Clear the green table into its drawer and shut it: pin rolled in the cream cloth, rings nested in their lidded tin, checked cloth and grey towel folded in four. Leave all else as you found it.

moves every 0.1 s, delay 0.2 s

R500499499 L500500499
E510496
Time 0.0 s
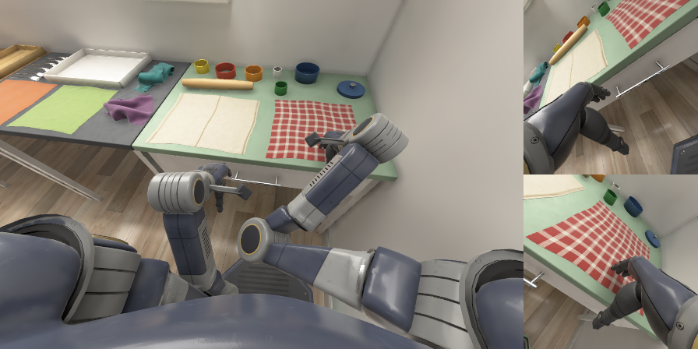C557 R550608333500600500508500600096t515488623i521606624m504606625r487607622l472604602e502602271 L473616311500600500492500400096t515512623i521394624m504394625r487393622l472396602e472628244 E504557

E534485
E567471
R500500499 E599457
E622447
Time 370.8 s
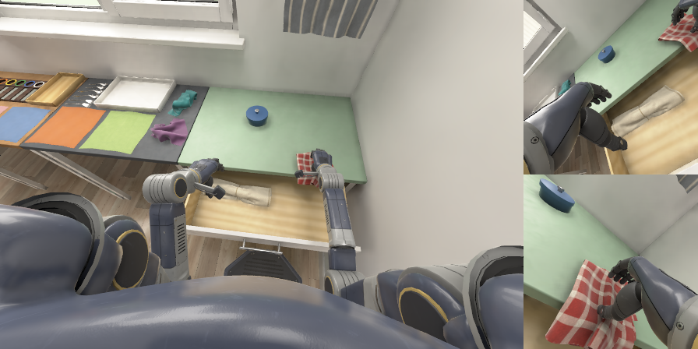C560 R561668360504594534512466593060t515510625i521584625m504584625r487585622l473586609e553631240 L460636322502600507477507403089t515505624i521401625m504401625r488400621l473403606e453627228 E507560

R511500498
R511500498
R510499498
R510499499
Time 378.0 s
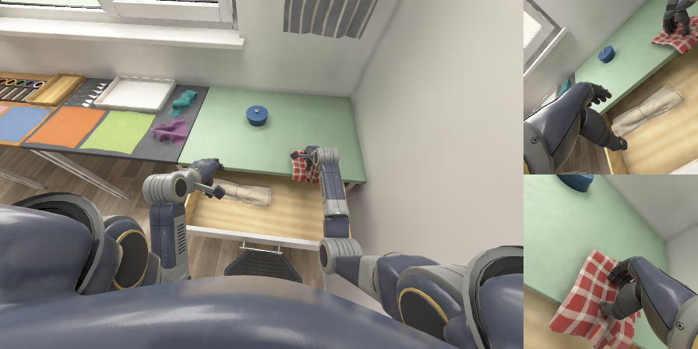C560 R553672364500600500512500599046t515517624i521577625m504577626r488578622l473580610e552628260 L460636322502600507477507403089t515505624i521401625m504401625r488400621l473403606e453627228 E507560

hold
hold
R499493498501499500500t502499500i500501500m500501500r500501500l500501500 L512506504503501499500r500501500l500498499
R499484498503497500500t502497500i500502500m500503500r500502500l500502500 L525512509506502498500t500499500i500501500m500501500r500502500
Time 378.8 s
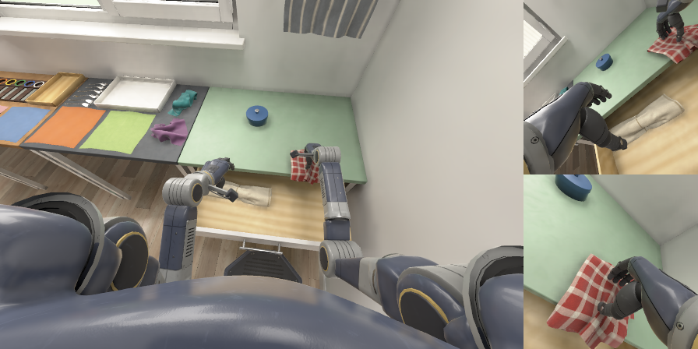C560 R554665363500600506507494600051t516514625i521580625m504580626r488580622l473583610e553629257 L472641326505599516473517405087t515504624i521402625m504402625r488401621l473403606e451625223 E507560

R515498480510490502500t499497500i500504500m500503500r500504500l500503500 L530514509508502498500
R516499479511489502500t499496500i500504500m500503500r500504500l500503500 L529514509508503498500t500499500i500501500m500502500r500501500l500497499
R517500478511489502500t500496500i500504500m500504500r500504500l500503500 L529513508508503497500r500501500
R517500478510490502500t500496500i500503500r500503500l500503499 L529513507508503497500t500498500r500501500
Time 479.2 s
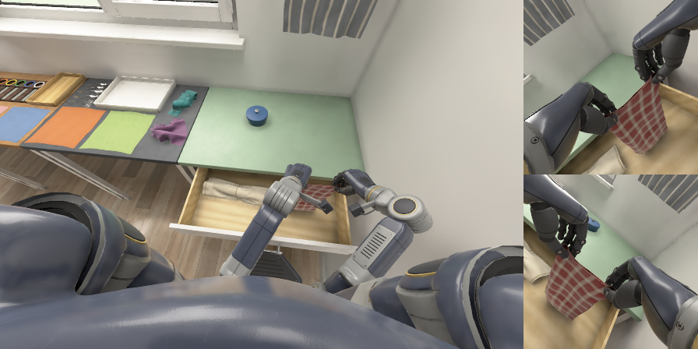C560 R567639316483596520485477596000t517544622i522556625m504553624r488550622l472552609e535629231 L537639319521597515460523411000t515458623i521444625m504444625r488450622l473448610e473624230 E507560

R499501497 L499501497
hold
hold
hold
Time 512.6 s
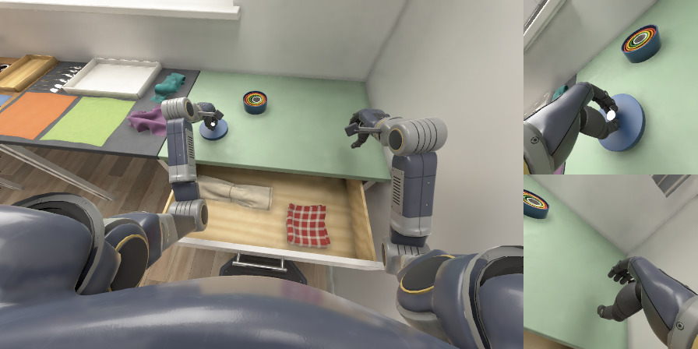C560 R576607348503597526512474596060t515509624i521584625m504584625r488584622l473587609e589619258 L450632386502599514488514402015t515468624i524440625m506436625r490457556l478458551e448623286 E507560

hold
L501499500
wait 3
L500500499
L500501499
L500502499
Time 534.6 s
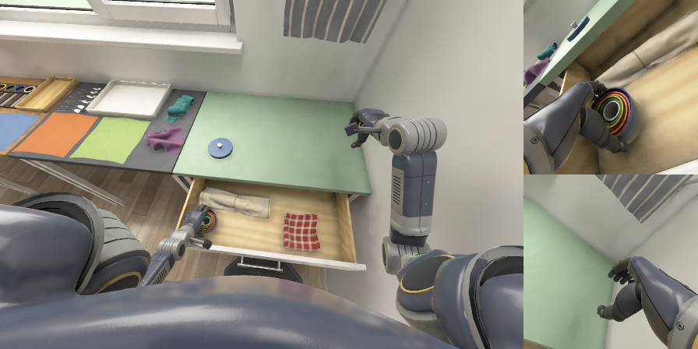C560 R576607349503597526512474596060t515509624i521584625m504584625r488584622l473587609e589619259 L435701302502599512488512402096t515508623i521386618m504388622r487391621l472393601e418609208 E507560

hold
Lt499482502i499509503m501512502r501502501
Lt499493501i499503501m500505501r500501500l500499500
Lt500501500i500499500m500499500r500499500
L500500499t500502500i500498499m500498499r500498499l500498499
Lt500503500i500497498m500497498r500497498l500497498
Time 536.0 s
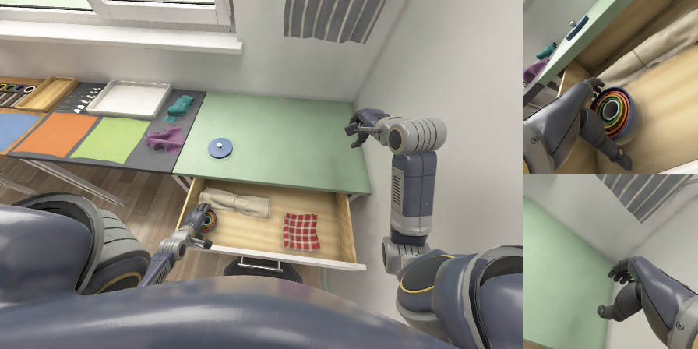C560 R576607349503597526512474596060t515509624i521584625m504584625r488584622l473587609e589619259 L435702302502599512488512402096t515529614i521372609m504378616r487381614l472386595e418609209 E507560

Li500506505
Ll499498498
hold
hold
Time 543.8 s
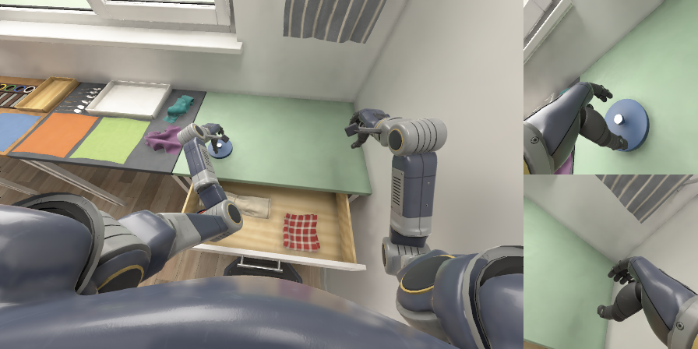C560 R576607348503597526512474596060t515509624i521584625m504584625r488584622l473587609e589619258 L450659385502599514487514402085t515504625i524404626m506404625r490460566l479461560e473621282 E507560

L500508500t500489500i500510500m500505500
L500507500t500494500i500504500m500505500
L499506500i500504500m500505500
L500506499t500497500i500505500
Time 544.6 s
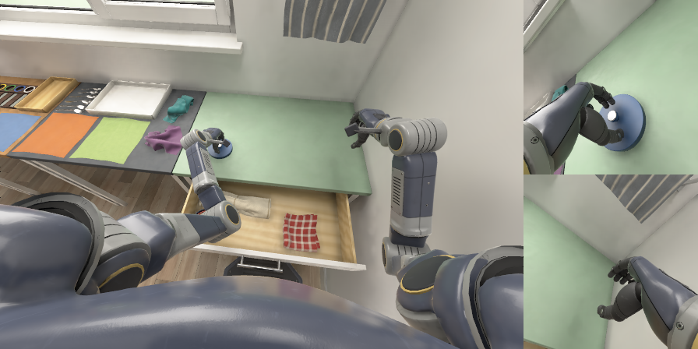C560 R576607348503597526512474596060t515509624i521584625m504584625r488584622l473587609e589619258 L450665386502599514487514402049t515487624i524422626m506422626r490460566l479461560e471621282 E507560

Lt500488499i500506499m500506499r500500498l500500498
Lt501479496i499511498m500510497r500500497
Lt499499500i500502500m501502500r500500501l500500501
Lt499499501i500503501m501503501r500500502
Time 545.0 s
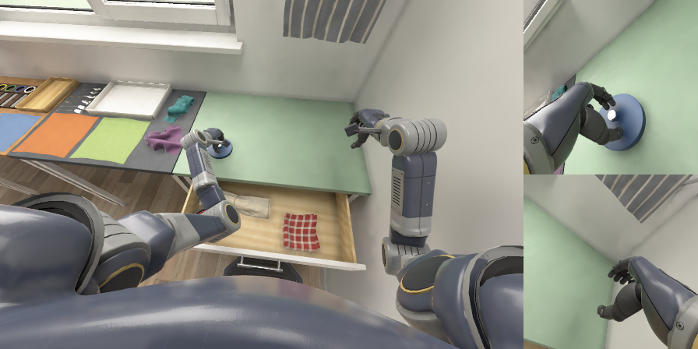C560 R576607348503597526512474596060t515509624i521584625m504584625r488584622l473587609e589619258 L450666386502599514487514402032t516476623i523429625m506429624r490460564l479461558e471621282 E507560

L500499499t499502502i501502501m500502502
Li500505500m500504500
Lt500497500i500506500m500505500
Lt500495500i500505500m500505500
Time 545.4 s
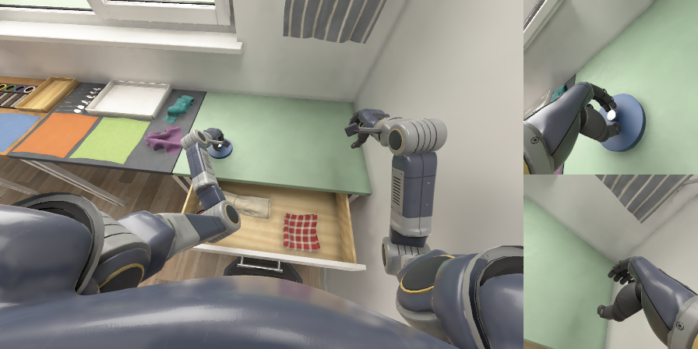C560 R576607348503597526512474596060t515509624i521584625m504584625r488584622l473587609e589619258 L450666386502599514487514402026t515474624i524433625m506432625r490460566l478461560e471621282 E507560

Li500505500m500505500
Lt500496500i500506500m500500499
Lt500501500i500504500
Lt501495499i500502499m500504499r500500499l501500499
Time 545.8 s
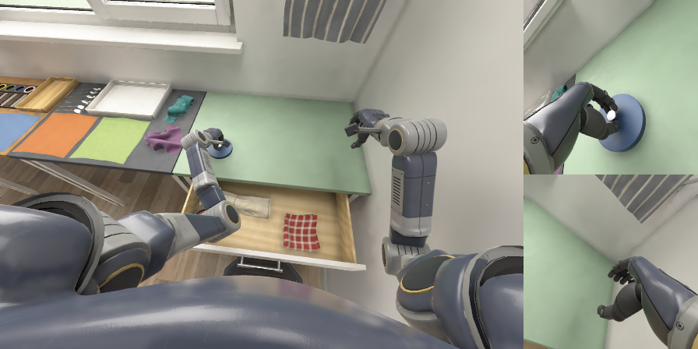C560 R576607348503597526512474596060t515509624i521584625m504584625r488584622l473587609e589619258 L450666386502599514487514402019t515470625i524438626m506435626r490460566l478461560e471621282 E507560

Lt501489497i499504498m500508498r500500497l501500497
Lt502484495i498507497m499509497
Lt501488496i499506498m499507498r500500497l501500497
Lr500500497l501500497
Lm500507498r500500497
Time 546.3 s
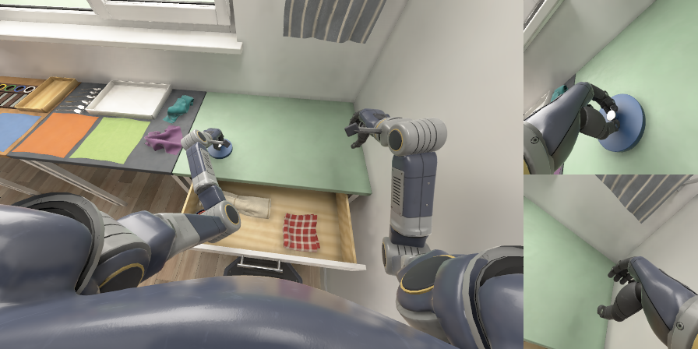C560 R576607348503597526512474596060t515509624i521584625m504584625r488584622l473587609e589619258 L450666386502599514487514402016t515469624i524439625m506436625r490460564l479461557e471621282 E507560

Lr500500497l500500498
Lr500500497l500500498
hold
Lr500499498l500499498
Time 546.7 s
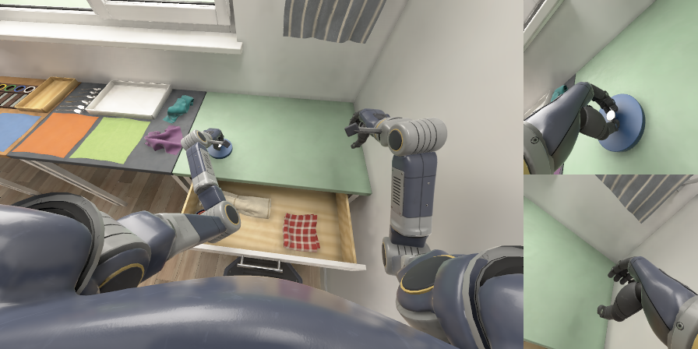C560 R576607348503597526512474596060t515509624i521584625m504584625r488584622l473587609e589619258 L450666386502599514487514402016t515469624i524440625m506436625r490460561l479461555e471621282 E507560

hold
hold
L499493497m500507497r499499498l500499499
L498487495
L499484492e505499499
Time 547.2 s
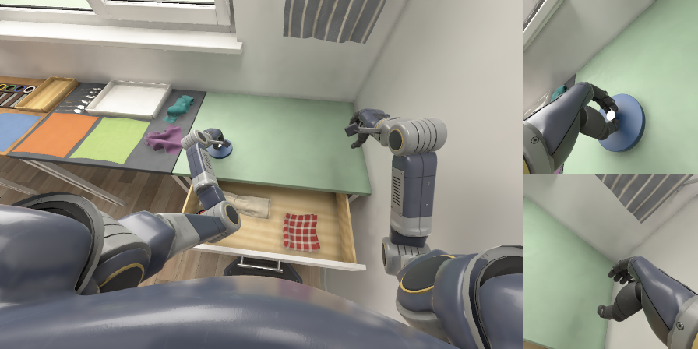C560 R576607348503597526512474596060t515509624i521584625m504584625r488584622l473587609e589619258 L450666386502599514487514402016t515469624i524440625m506436625r490459558l479460552e471621282 E507560

L499485489r500498499l500499499e504501496
L497489481
L495493471
L493496463t501487496m500508497
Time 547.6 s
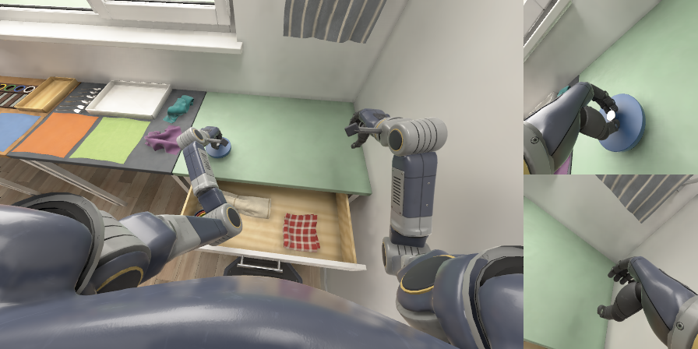C560 R576607348503597526512474596060t515509624i521584625m504584625r488584622l473587609e589619258 L450659382502599514487514402015t515469624i524440625m506436625r490458556l478458551e472622280 E507560

L493499459t501486496i498506498
L493501457499500499500
L493500456
L493500456
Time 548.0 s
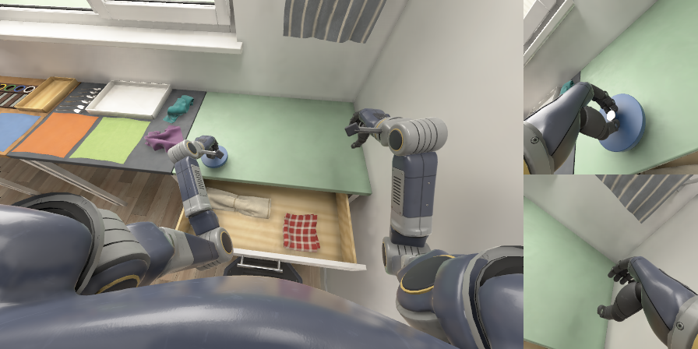C560 R576607348503597526512474596060t515509624i521584625m504584625r488584622l473587609e589619258 L446658364502599514487514402015t515469624i523440625m506436625r490457556l478458551e463629260 E507560

L492500457500500500500
L492499457
L493500457
L494502458e454476456
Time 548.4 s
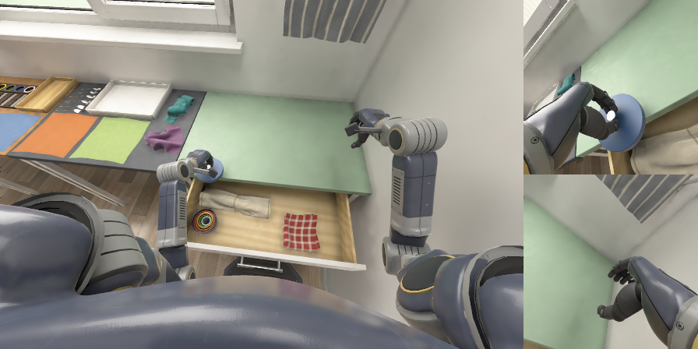C560 R576607348503597526512474596060t515509624i521584625m504584625r488584622l473587609e589619258 L443658346501599514487514402015t515469624i523440625m506436625r490457556l478458551e438629237 E507560

L494504459
L494507461
L494509464
L494512467
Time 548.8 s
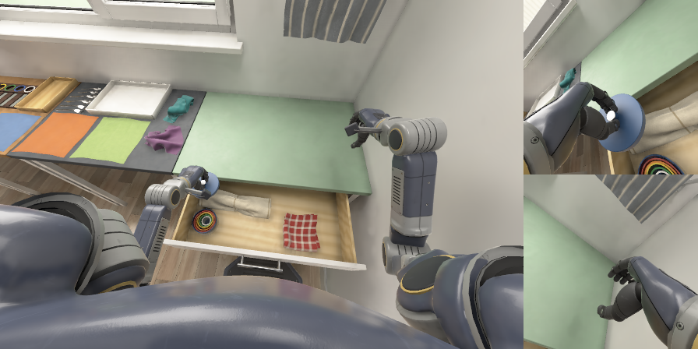C560 R576607349503597526512474596060t515509624i521584625m504584625r488584622l473587609e589619258 L440660328502599514488514402015t515469624i523440625m506436625r490457556l478458551e422617219 E507560

L494513469
L494514470
L494515472
L495516476
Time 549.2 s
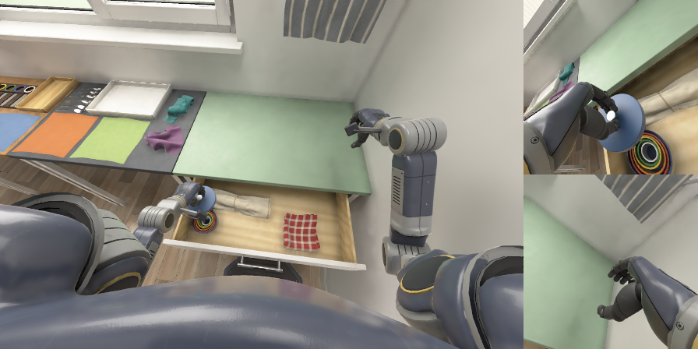C560 R576607349503597526512474596060t515509624i521584625m504584625r488584622l473587609e589619259 L438666315502599514488514402015t515469624i523440625m506436625r490457556l478458551e419607206 E507560

L496517481
L497518487
L498518491
L498519492
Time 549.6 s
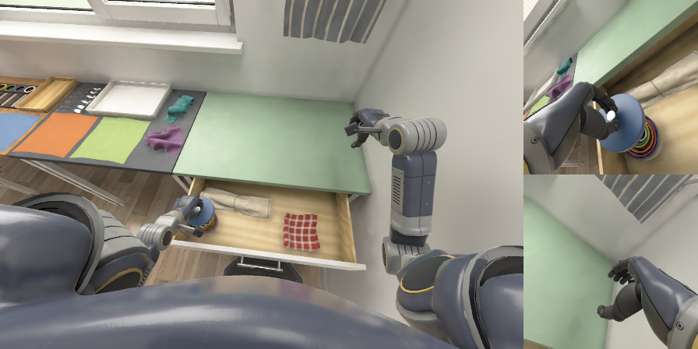C560 R576607349503597526512474596060t515509624i521584625m504584625r488584622l473587609e589619259 L436673306502599514488514402015t515469624i523440625m506436625r490457556l478458551e418601201 E507560

L498518493
L499511496
L500503498
Li499505498m500509496
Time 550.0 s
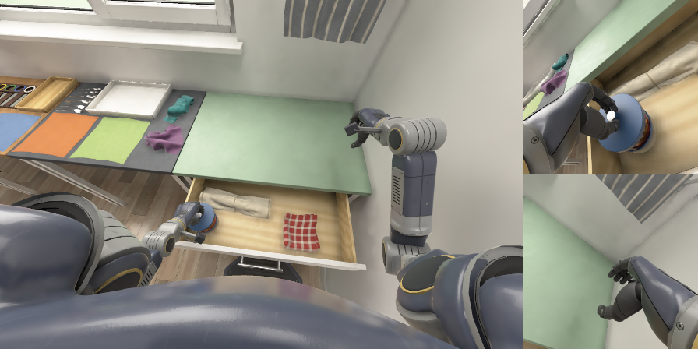C560 R576607349503597526512474596060t515509624i521584625m504584625r488584622l473587609e589619259 L435680304502599514488514402015t515469624i523440625m506436625r490457556l478458551e418601202 E507560

hold
L500500499
L500504499
L500509499
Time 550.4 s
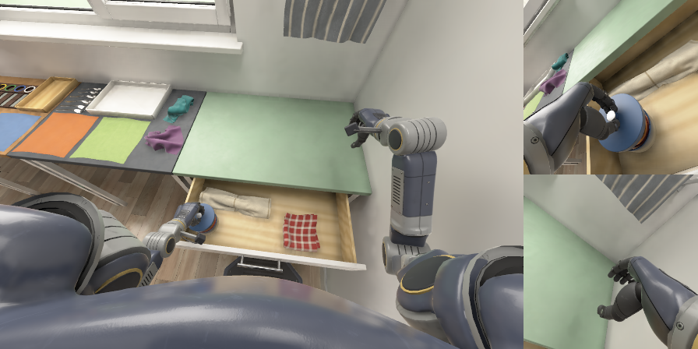C560 R576607349503597526512474596060t515509624i521584625m504584625r488584622l473587609e589619259 L435680304502599514488514402015t515469624i523440625m507437625r490457556l478458551e418601202 E507560

L500512500
L500512500
L500512499
L500511499
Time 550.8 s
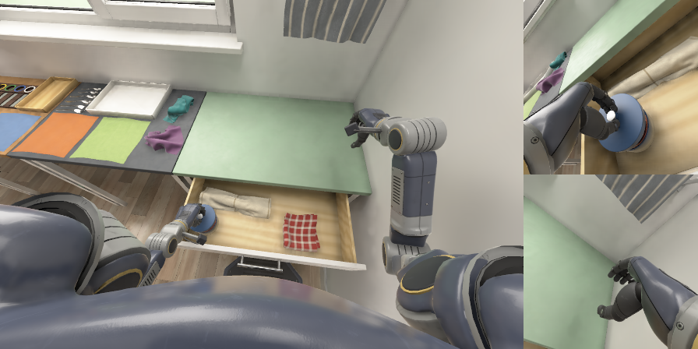C560 R576607349503597526512474596060t515509624i521584625m504584625r488584622l473587609e589619259 L435685304502599514487514402015t515469624i523440625m507437625r490457556l478458551e418603203 E507560

L500511499
L500511500
hold
L500501499
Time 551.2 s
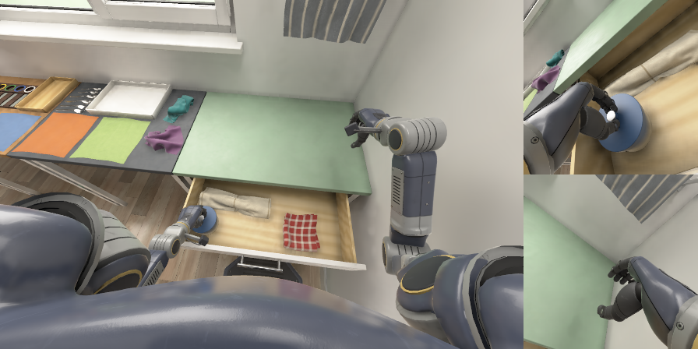C560 R576607349503597526512474596060t515509624i521584625m504584625r488584622l473587609e589619259 L435691304502599514487514402015t515469624i523440625m507437625r490457556l478458551e418605205 E507560

Lt500487496
hold
hold
L499500500
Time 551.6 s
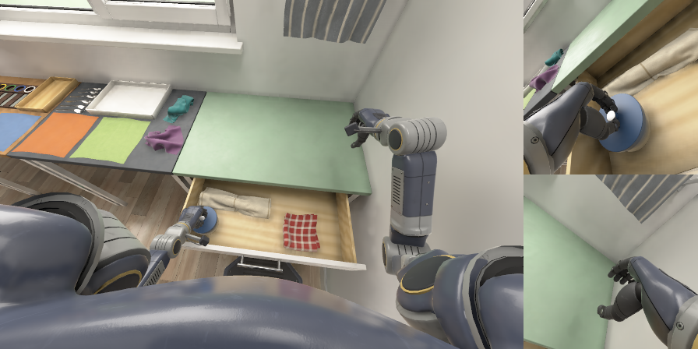C560 R576607349503597526512474596060t515509624i521584625m504584625r488584622l473587609e589619259 L435691304502599514487514402015t515469624i523440625m507437625r490457556l478458551e418605205 E507560

L499501500
L500502499
L500503499
L500503499
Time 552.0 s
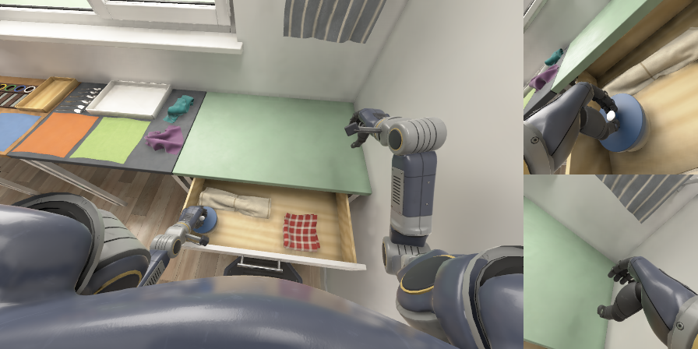C560 R576607349503597526512474596060t515509624i521584625m504584625r488584622l473587609e589619259 L435692304502599514488514402015t515469624i523440625m507437625r490457556l478458551e418606206 E507560

L500503499
L500503499
L500503499
L500503499
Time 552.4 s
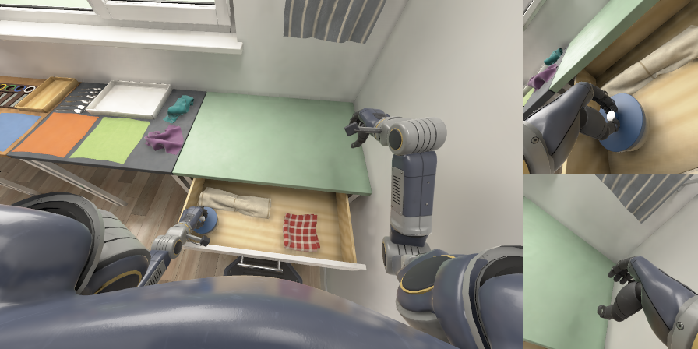C560 R576607349503597526512474596060t515509624i521584625m504584625r488584622l473587609e589619259 L435693304502599514487514402015t515469624i523440625m507437625r490457556l478458551e418606206 E507560

L500503500
L499504499
L500500499
hold
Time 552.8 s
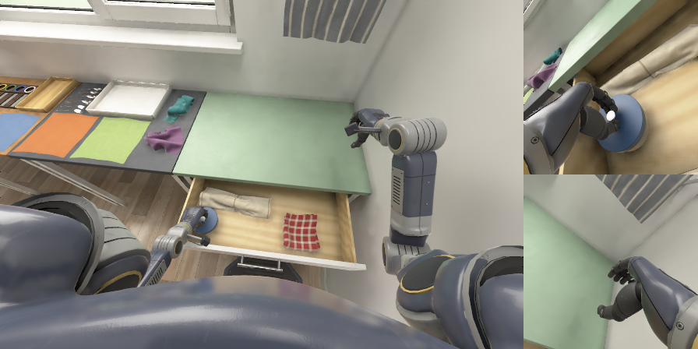C560 R576607349503597526512474596060t515509624i521584625m504584625r488584622l473587609e589619259 L435694304502599514487514402016t515469624i523440625m507437625r490457556l478458551e418607207 E507560

hold
Li500504499m499509496
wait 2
L499501499
hold
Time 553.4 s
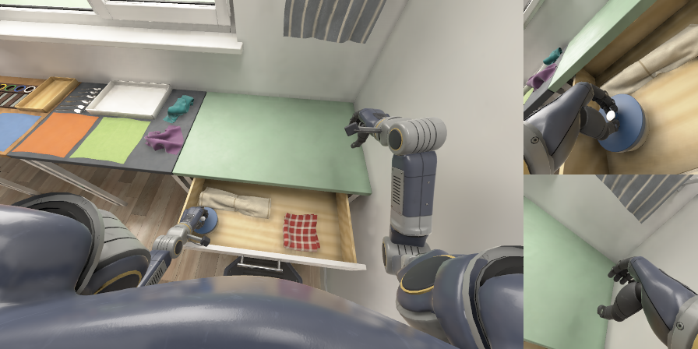C560 R576607349503597526512474596060t515509624i521584625m504584625r488584622l473587609e589619259 L435694304502599514487514402015t515469624i524440625m506437625r490457556l478458551e418607206 E507560

L499502499
L499503499
hold
hold
L500500500
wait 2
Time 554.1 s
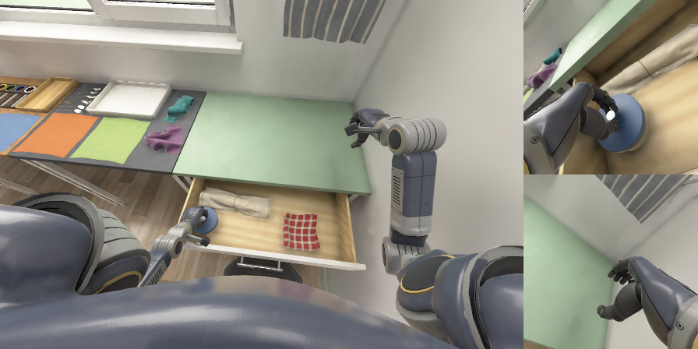C560 R576607349503597526512474596060t515509624i521584625m504584625r488584622l473587609e589619259 L435694304502599514487514402015t515469624i524440625m506437625r490457556l478458551e418607207 E507560

hold
L500499499
hold
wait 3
Lt500493498i499502499m500505498
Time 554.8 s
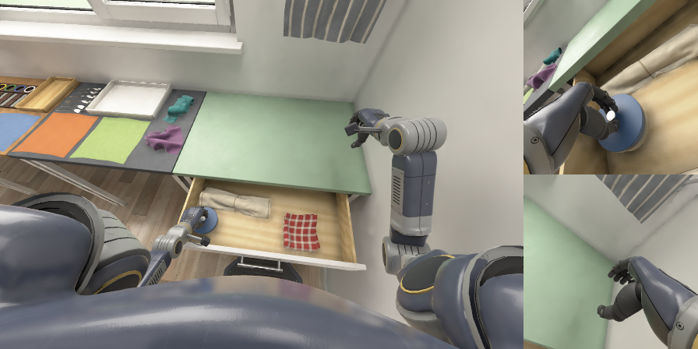C560 R576607349503597526512474596060t515509624i521584625m504584625r488584622l473587609e589619259 L435694304502599514487514402017t515470624i524440625m506436625r490457556l478458551e418606206 E507560

Lt500501500i500501500m500501500
Lt500502500i500498500m500499500
Lt500502500i500497500m500497500
L500500499t500503500i500496500m500496500
Lt500508500i500490500m500492500r500501502l500501501
Lt500514500i500486500m500489500r500503503l501502505
Lt500516500r500502506l500501504
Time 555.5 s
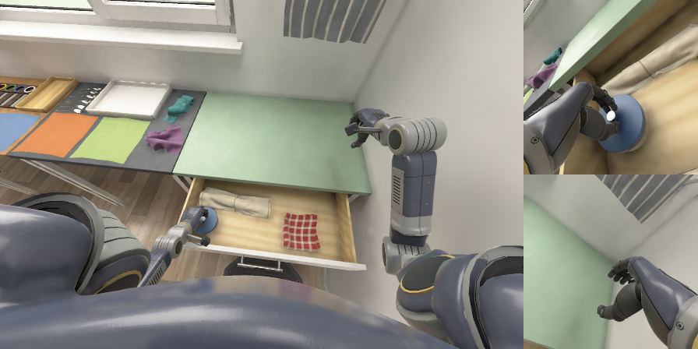C560 R576607349503597526512474596060t515509624i521584625m504584625r488584622l473587609e589619259 L435694304502599514488514402023t515472624i524436625m506433625r490457556l478458551e418606206 E507560

Lt501514500r500501504l501502504
Lt501510500l501501504
Lr500500502l501501504
Lt500505501r500500502
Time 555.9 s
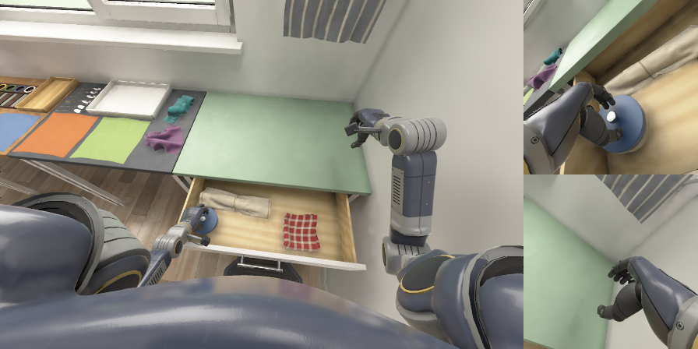C560 R576607349503597526512474596060t515509624i521584625m504584625r488584622l473587609e589619259 L436693304502599514488514402048t515486624i524423625m506423625r490460561l478461556e418607206 E507560

Lt500503501r500500502
Lt500502501r500500502l500500501
Lt500501501r500500502
Lt500500501r500500502
Lt500499500
L499499498t500503500i500496501m501497501
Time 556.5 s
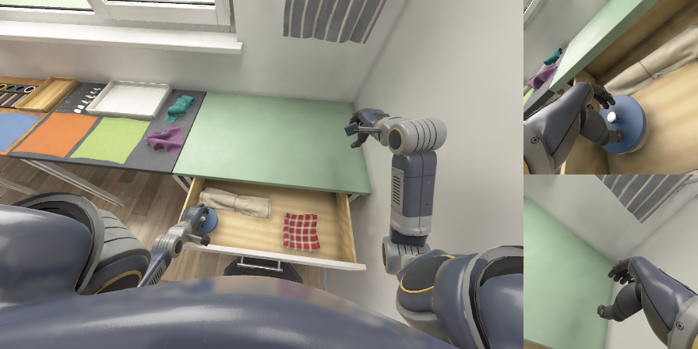C560 R576607349503597526512474596060t515509624i521584625m504584625r488584622l473587609e589619259 L436693305502599514488514402050t515488625i524423625m506423625r490460565l479461559e418606206 E507560

L499493498
L500486500t500505499i500494500m500494500
L501482500t500501500
L506481501t500505500i500492500m500491500
L513481503499500500500
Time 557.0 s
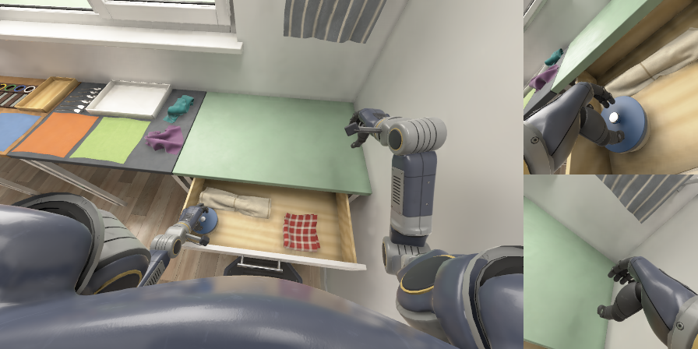C560 R576607349503597526512474596060t515509624i521584625m504584625r488584622l473587609e589619259 L436689304502599514488514402058t515492624i524418626m506418625r490460566l479461559e418605204 E507560

L519482504t500506500i500493500m500493500
L523482505499500500500t500506500i500494500m500494500
L524482506498500500500t500508500i500492500m500492500
L523482506t500508500i500492500m500492500
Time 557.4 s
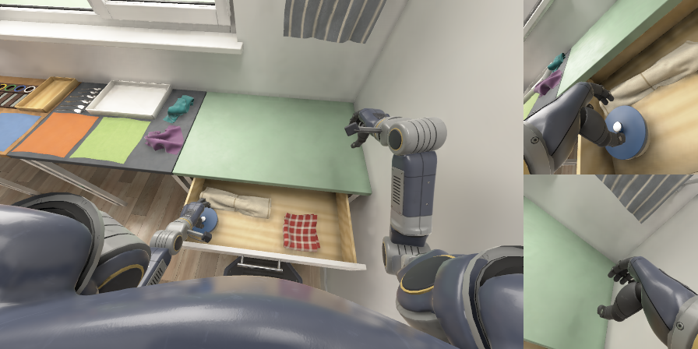C560 R576607349503597526512474596060t515509624i521584625m504584625r488584622l473587609e589619259 L441682306502599513488513402070t515496625i524411626m506410625r490460566l479461559e424606202 E507560

L517486504499500500500
L508493502
hold
hold
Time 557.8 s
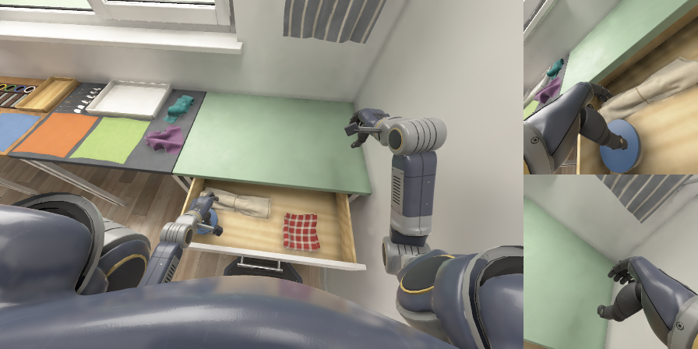C560 R576607349503597526512474596060t515509624i521584625m504584625r488584622l473587609e589619259 L450675308501599511488511401090t515506625i524401626m506401625r490460566l479461559e433610202 E507560

hold
Lt500501500i499499500r500500501
Lt500503499i498497499m499498500r500502512l501501504
Lt500504499i498495499m498495500r498492538l501499526
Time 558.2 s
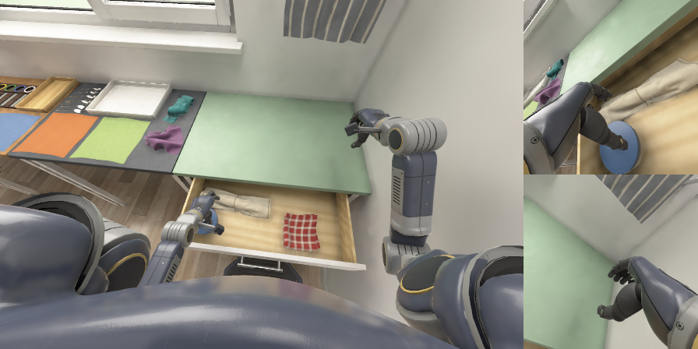C560 R576607349503597526512474596060t515509624i521584625m504584625r488584622l473587609e589619259 L450675308502599510488511401090t515506625i524400626m506401625r490460566l479461559e433610202 E507560

Lt500505499i498495499m498494500r497454554l497476546
Lt500504499m499495500r496436541l492442539
Lr498445516l492441517
Lr501473499l497464499
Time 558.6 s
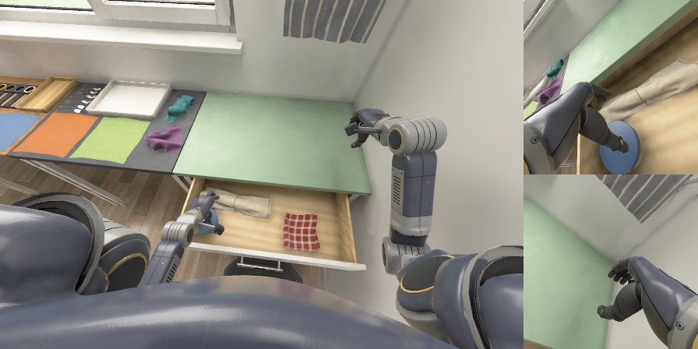C560 R576607349503597526512474596060t515509624i521584625m504584625r488584622l473587609e589619259 L450675308502599510488511401096t515511623i522394624m504395626r487436617l477451599e433610202 E507560

Lr501490498l500486495
L501500500t500497501i500503501m500503500r501499499l500494497
L509504507500502500500t500495502i500502501m500501500
L516508514500504500500t500497501i500502501m500503500r500503500l499500500
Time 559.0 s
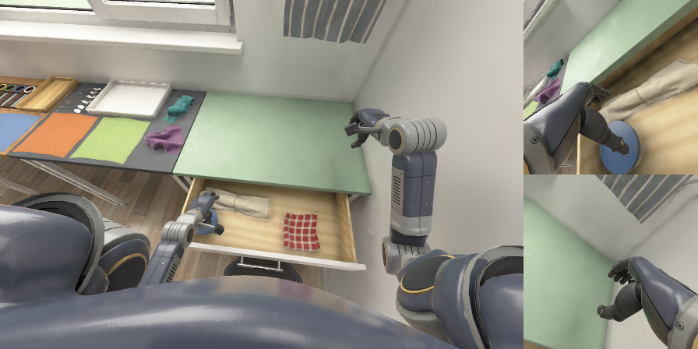C560 R576607349503597526512474596060t515509624i521584625m504584625r488584622l473587609e589619259 L450675308501599510488511401096t515512623i521394624m504394626r487394622l472400605e433610202 E507560

L520510518500505500500t500496501i500504501m500504500r500504500
L520511518500506500500t500495500r500505500l500502501
L519510518500506500500i500505500m500505500r500505500
L519510517500505500500t500496500m500505500r500505500l500502501
